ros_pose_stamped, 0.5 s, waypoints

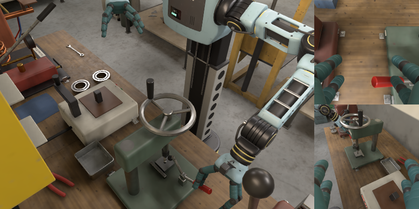R 418 -12 1243, 39 77 -51, 90 -43 5, 112, tips 19 -66 131, 19 66 131, -19 66 131, -19 -66 131. L 534 531 996, 63 -2 -77, -2 -100 1, 74, tips 19 45 131, 19 -45 131, -19 -45 131, -19 48 131. Camera 838 644 1646, -47 -53 -71, -75 66 0
right_pose: {position: {x: 0.4175, y: -0.0117, z: 1.2432}, orientation: {x: -0.727, y: -0.474, z: -0.430, w: 0.247}}
right_gripper: {position: 0.1117}
right_thumb: {thumb_x: 0.0186, thumb_y: -0.0658, thumb_z: 0.1312}
right_index: {index_x: 0.0186, index_y: 0.0657, index_z: 0.1312}
right_middle: {middle_x: -0.0186, middle_y: 0.0657, middle_z: 0.1312}
right_ring: {ring_x: -0.0186, ring_y: -0.0657, ring_z: 0.1312}
left_pose: {position: {x: 0.5337, y: 0.5314, z: 0.9959}, orientation: {x: 0.941, y: -0.008, z: 0.337, w: 0.007}}
left_gripper: {position: 0.0740}
left_thumb: {thumb_x: 0.0186, thumb_y: 0.0452, thumb_z: 0.1307}
left_index: {index_x: 0.0186, index_y: -0.0450, index_z: 0.1314}
left_middle: {middle_x: -0.0186, middle_y: -0.0450, middle_z: 0.1314}
left_ring: {ring_x: -0.0186, ring_y: 0.0476, ring_z: 0.1308}

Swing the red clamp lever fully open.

right_pose: {position: {x: 0.4174, y: -0.0114, z: 1.2433}, orientation: {x: -0.727, y: -0.474, z: -0.430, w: 0.247}}
left_pose: {position: {x: 0.5314, y: 0.5448, z: 0.9752}, orientation: {x: 0.940, y: -0.002, z: 0.341, w: 0.002}}
left_gripper: {position: 0.0742}
left_index: {index_x: 0.0186, index_y: -0.0453, index_z: 0.1313}
left_middle: {middle_x: -0.0186, middle_y: -0.0453, middle_z: 0.1313}
left_ring: {ring_x: -0.0186, ring_y: 0.0419, ring_z: 0.1308}
